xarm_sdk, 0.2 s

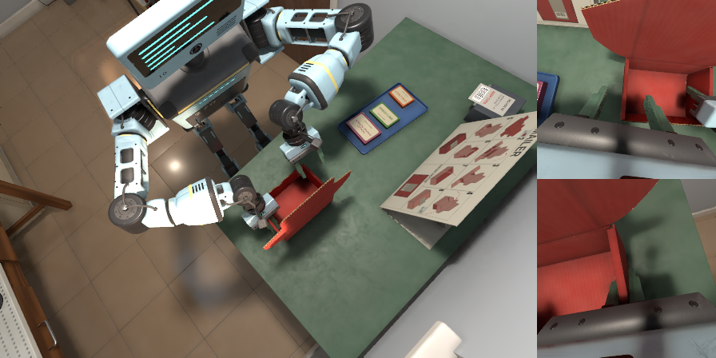R 589 -110 29, 50 4 -87, 7 -100 0, 9. L 538 98 144, 50 1 -87, -6 -100 -4, 63. Base. Camera 797 -93 966, -36 7 -93, 58 80 -16
right.set_servo_cartesian([589.2, -109.5, 29.3, 179.9, -30.0, 4.3])
right.set_gripper_position(70)
left.set_servo_cartesian([538.1, 98.0, 144.1, -177.3, -29.6, -4.6])
left.set_gripper_position(490)
base.move(0.0, 0.0, 0.0)

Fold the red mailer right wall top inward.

right.set_servo_cartesian([588.5, -105.6, 31.8, 179.9, -29.9, 2.8])
right.set_gripper_position(0)
left.set_servo_cartesian([532.0, 92.4, 182.4, -171.0, -26.4, -21.4])
left.set_gripper_position(707)
